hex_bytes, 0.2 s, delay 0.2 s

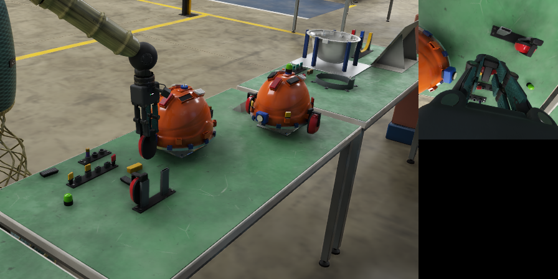R -161 677 1477, 6 100 -4, -59 0 -81, 28. Base. Camera 875, 2 43 90, 100 -5 0

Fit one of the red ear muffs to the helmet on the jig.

60666E6EA7F17D6800FFB800800800
